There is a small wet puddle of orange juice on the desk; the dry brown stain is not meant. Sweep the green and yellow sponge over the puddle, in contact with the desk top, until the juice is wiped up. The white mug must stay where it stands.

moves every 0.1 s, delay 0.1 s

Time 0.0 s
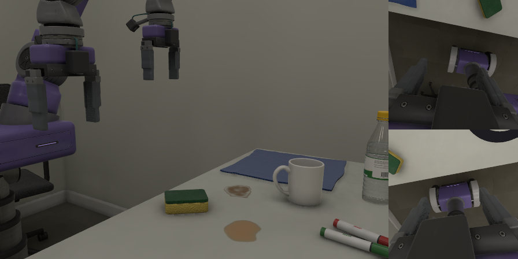C510 R446523394500600500444500417094e380430403 L479506474500600500444500417094e422423515

hold
L501505494499498499500
L503514486498494496500
L505522478497490494500
L506527472496487493500
L507529470496486492500
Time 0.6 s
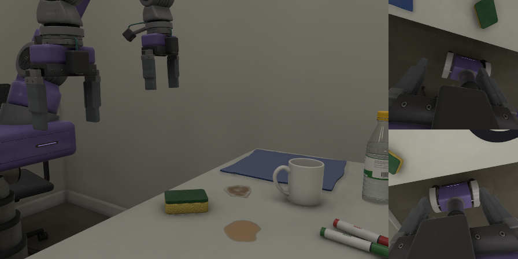C510 R446523394500600500444500417094e380430403 L481513467507600497454500411094e424423513

L507530470496487491500
L507530470496487491500
L506530470497486491500
L507530470498486490500
L507530470498486490500
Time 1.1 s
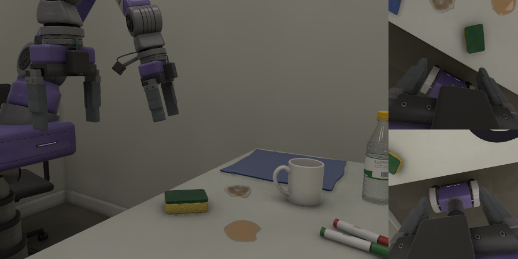C510 R446523394500600500444500417094e380430403 L485530450524597495478500402094e432427501

L506531471498486491500
L507532471499486490500
L507533471500487490500
L506534472500487491500
L505531479500490493500
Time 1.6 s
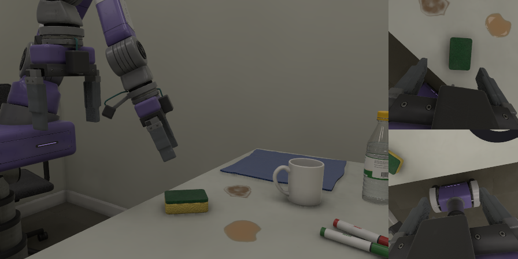C510 R446523394500600500444500417094e380430403 L488548434541591502504501400094e435435474

L504526488500494495500
L502516495
L500506498500499499500
hold
L500500500
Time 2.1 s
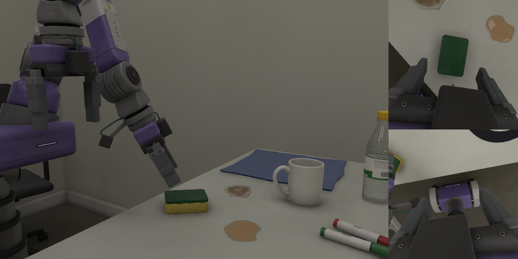C510 R446523394500600500444500417094e380430403 L489558429547588506512500401094e433444458

hold
L504507501
L510517502
L513524502
L514526502499499500460
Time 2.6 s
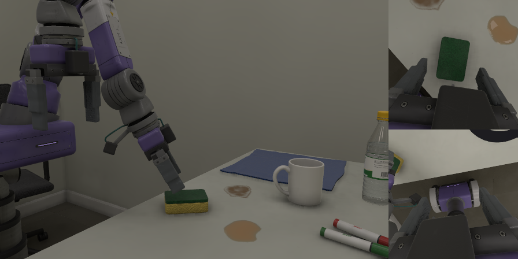C510 R446523394500600500444500417094e380430403 L492562429547588506512500401094e435447456

L513523502499499500460
L510519501500500500460
L507513501500501500460
L503505500500500500472
L500500500500500500500
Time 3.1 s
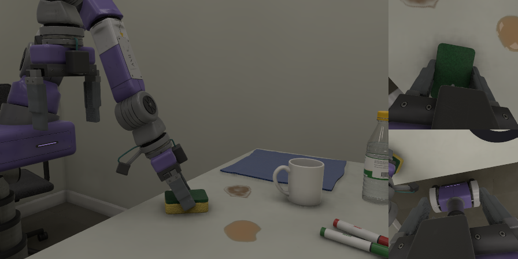C510 R446523394500600500444500417094e380430403 L498573430547588506512500401057e439457451

hold
L500501500
L500501500500500500497
hold
hold
